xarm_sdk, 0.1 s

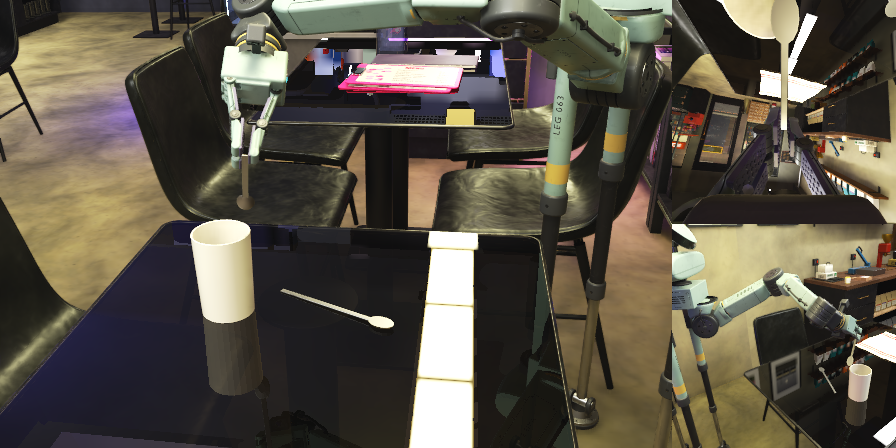R 835 -185 249, 64 54 -55, -71 69 -14, 7. Camera 1385 518 556, -64 -64 -42, -70 72 -3
arm.set_servo_cartesian([835.0, -184.7, 248.6, -166.0, 55.6, -122.7])
arm.set_gripper_position(51)

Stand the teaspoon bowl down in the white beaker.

arm.set_servo_cartesian([868.0, -203.9, 254.1, -177.0, 64.0, -136.8])
arm.set_gripper_position(0)
